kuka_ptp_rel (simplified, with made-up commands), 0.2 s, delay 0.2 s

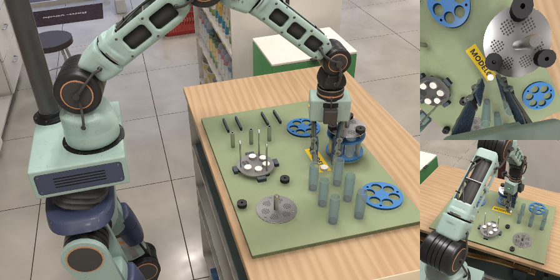R joints 9 49 3 82 -3 49 -77, 604 -75 60, -1 0 -100, 95 -32 0, 34. Torso joints 438. Base. Camera 148 -1032 832, 13 82 -56, 98 -20 -7

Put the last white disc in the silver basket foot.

; hold
